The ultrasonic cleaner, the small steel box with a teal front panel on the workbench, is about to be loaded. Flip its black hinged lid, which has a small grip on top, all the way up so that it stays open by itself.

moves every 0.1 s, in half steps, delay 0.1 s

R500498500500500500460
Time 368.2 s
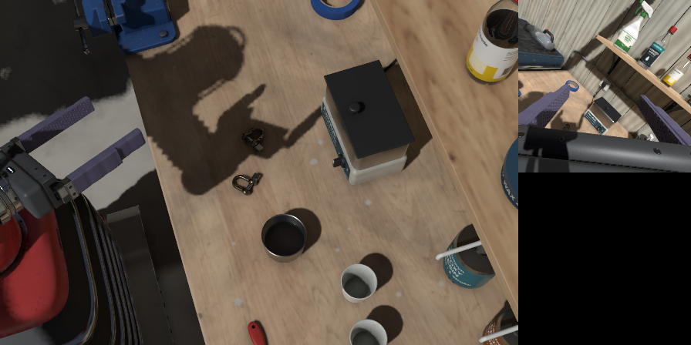C568 R443727367571517569568458440128

R514506507494500500460
R538518517485498500460
R564530530478496502500
R583540538469496502460
R592546541465496501465
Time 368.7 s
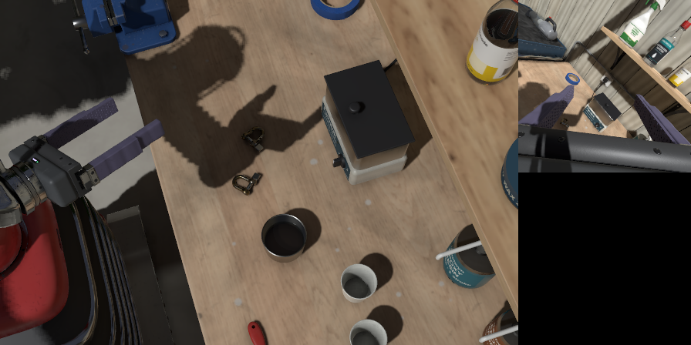C568 R452732371569525568570452447108

R596550542463496502500
R598552542463494502500
R600552541463494502500
R600552541463496502500
R600552541463496502500
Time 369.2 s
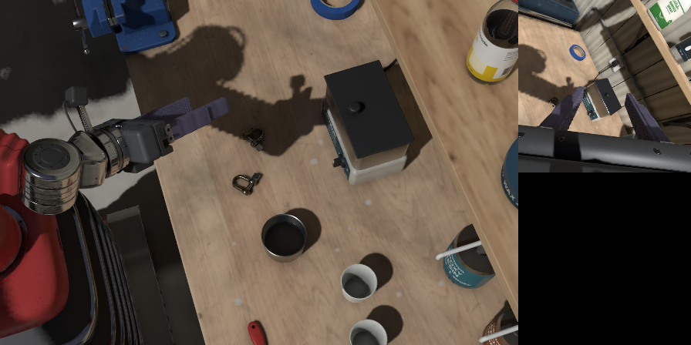C568 R477745383565547560573439469078

R598554540461496502500
R597556538461496502500
R597558538463496500500
R599560535463494500500
R597562536463494502500
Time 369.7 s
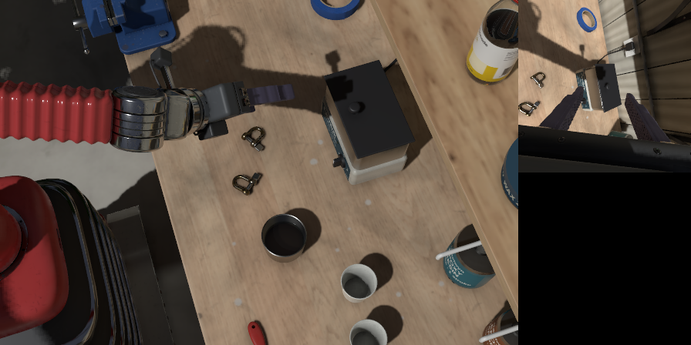C568 R501760393562566544575434494078

R594564535463496502500
R589564530465496501500
R579564524467496501500
R565556518471496500500
R547546512479498499500
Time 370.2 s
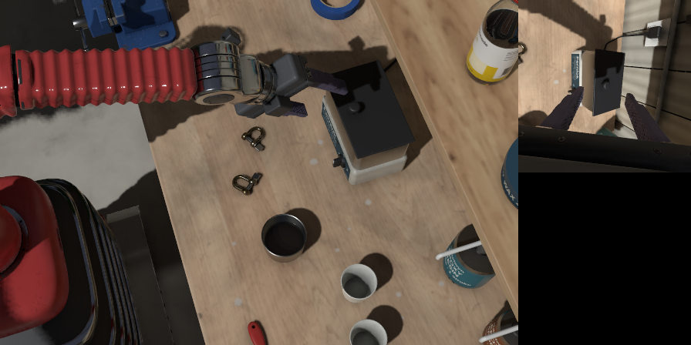C568 R523777401558577525576437518078

R529528507487498499500
R513514501
R502500499498500499500
hold
hold
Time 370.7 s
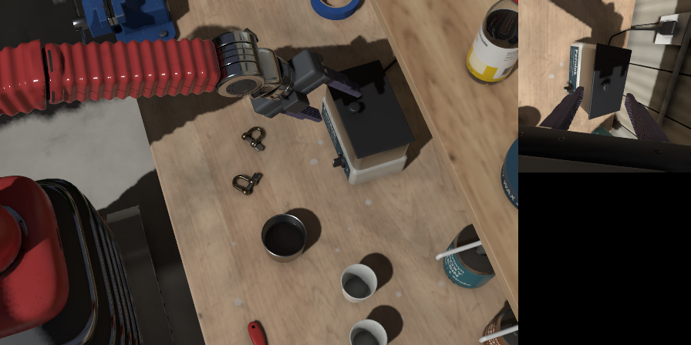C568 R528782402559579519575438524078

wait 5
R514518507500500500497
R528540511500498500496
R535552513
R532546512
R525536510502500499497
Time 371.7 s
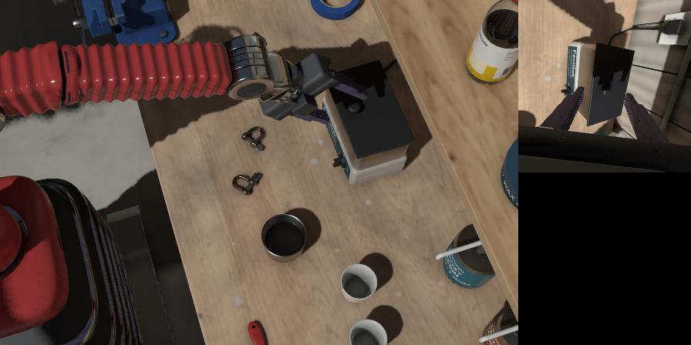C568 R532788404558579519575439525074

R519526507
R513514503500500500497
R509510504
R502502501500500500497
R502500501
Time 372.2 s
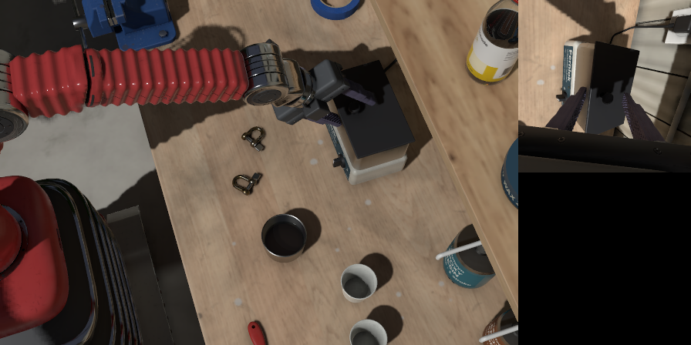C568 R537795406558579519575439525068

R504496501
R504494501
R504490501
R502486501
R502482501501500496500
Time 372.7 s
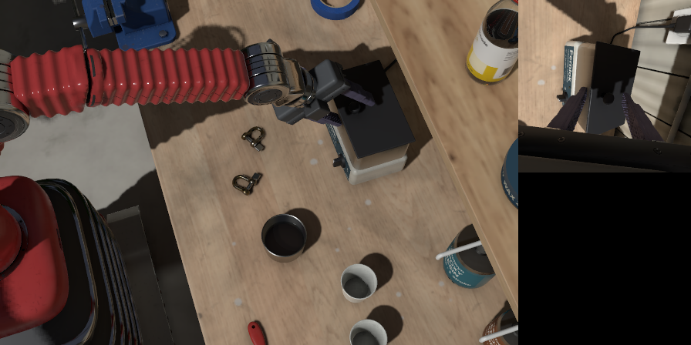C568 R537795406557580519576439525065

R502478501502500493500
R504474501504500491500
R507470502503500489500
R509468502505500486500
R511462503504500484500
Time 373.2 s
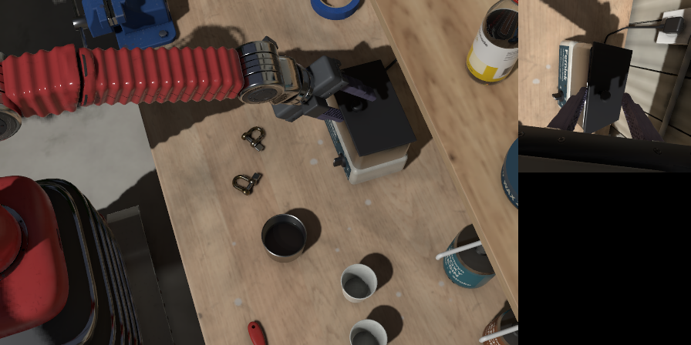C568 R537790406561576521573435524065

R518454505504500484497
R525450510505500486496
R534448510505502488500
R538450510503500489500
R543456513503500489497
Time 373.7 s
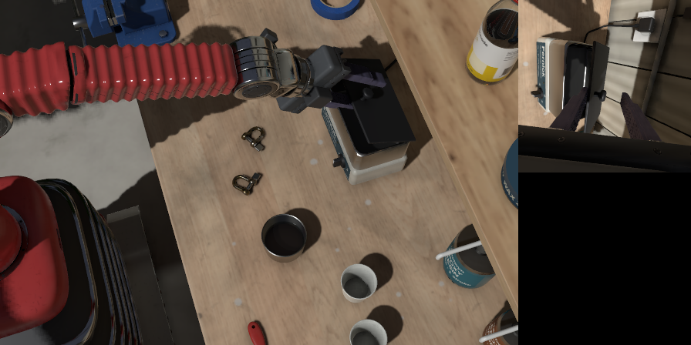C568 R542779407570567523564426520061

R545462515503500487500
R550468516503500487497
R550478516503500489500
R548486516504500491497
R543492513504500493500
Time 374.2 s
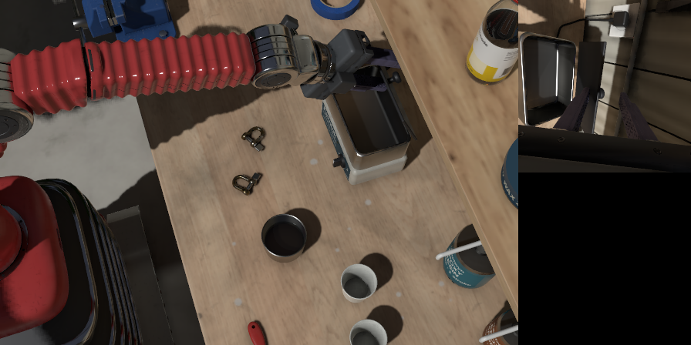C568 R554771411576560525557420519055

R536496511502500493497
R531498508
R523500508501500498497
R516500506
hold
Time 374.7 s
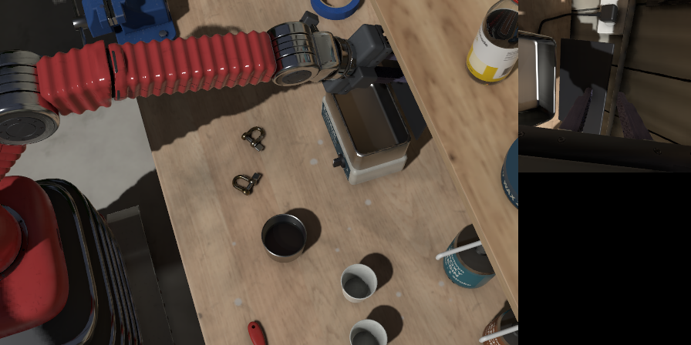C568 R563770414579556526554417517046

hold
hold
hold
R484492494498500499540
R461486488498500499540
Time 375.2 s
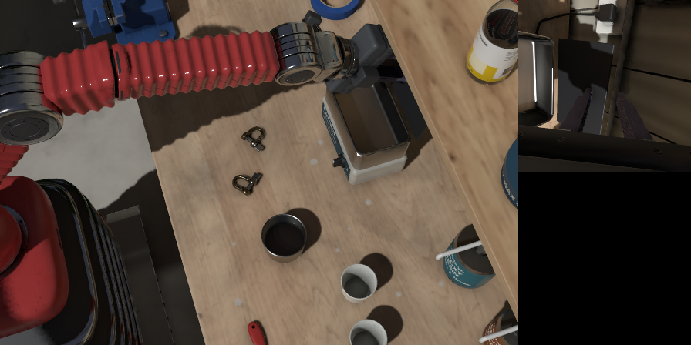C568 R564770414579556526553417517046

R437478480499500502540
R423476475498500507540
R407472471497500511540
R398472469496500516540
R396472466493500521540
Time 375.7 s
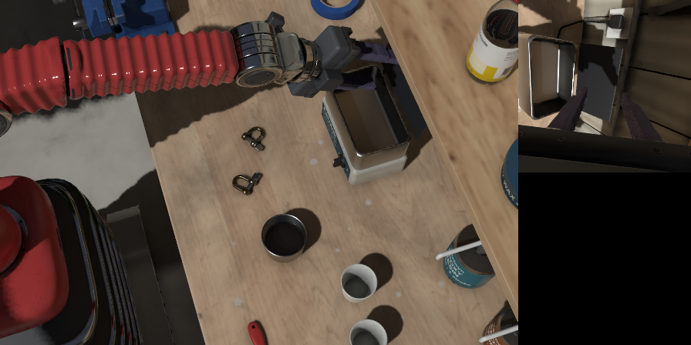C568 R545765408576560525557420519069

R398474468492500523540
R407476471492500525540
R421480476492500525537
R439486481494500522500
R457490487495500518500
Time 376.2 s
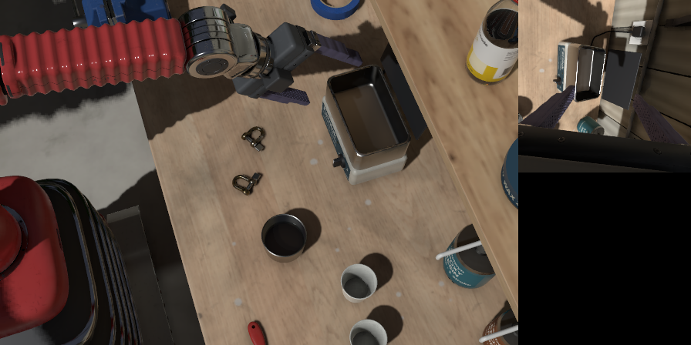C568 R522759401564574521570433523114

R479494491497500511500
R493498498
hold
hold
hold
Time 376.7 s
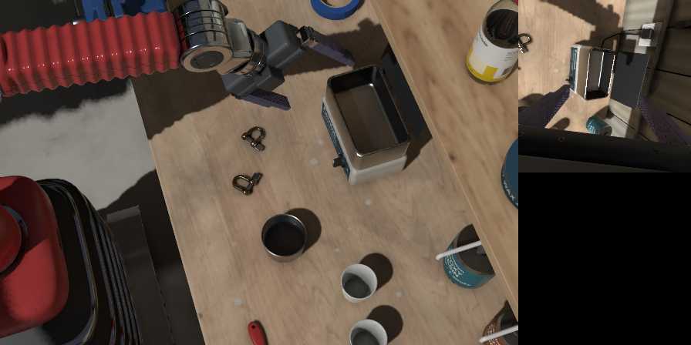C568 R518759400559579519575438525128

hold
hold
hold
hold
hold
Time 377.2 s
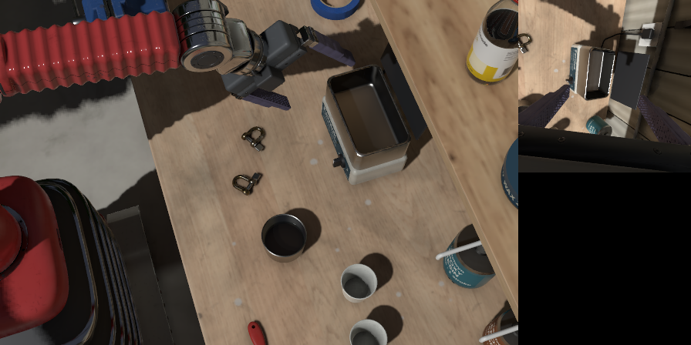C568 R518759400559579519575438525128

done
